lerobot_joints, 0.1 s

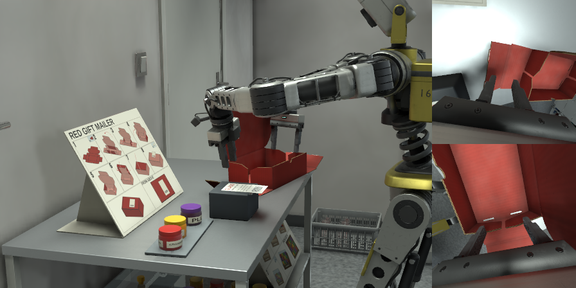R joints 85 41 -99 99 87 -70 -26, 453 -144 904, 3 14 -99, 100 -9 2, 80. L joints 78 51 -85 90 96 -76 32, 479 221 932, -1 -28 -96, -7 -96 28, 34. Torso joints 444. Base. Camera -383 1810 1355, 49 -85 -20, -87 -49 -2
{"right_j1.pos": 84.6, "right_j2.pos": 41.3, "right_j3.pos": -99.3, "right_j4.pos": 99.2, "right_j5.pos": 86.6, "right_j6.pos": -70.2, "right_j7.pos": -26.4, "right_grip.pos": 72, "left_j1.pos": 78.1, "left_j2.pos": 51.4, "left_j3.pos": -85.4, "left_j4.pos": 90.3, "left_j5.pos": 96.0, "left_j6.pos": -76.1, "left_j7.pos": 32.5, "left_grip.pos": 31, "t1.pos": 444.1, "forward.pos": 0.0, "left.pos": 0.0, "turn_left.pos": 0.0}

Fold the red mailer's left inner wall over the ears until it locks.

{"right_j1.pos": 83.8, "right_j2.pos": 40.8, "right_j3.pos": -99.7, "right_j4.pos": 98.2, "right_j5.pos": 86.9, "right_j6.pos": -69.9, "right_j7.pos": -27.1, "right_grip.pos": 73, "left_j1.pos": 78.1, "left_j2.pos": 51.2, "left_j3.pos": -85.4, "left_j4.pos": 90.0, "left_j5.pos": 96.0, "left_j6.pos": -76.1, "left_j7.pos": 32.5, "left_grip.pos": 31, "t1.pos": 443.6, "forward.pos": -0.1, "left.pos": 0.0, "turn_left.pos": 0.0}
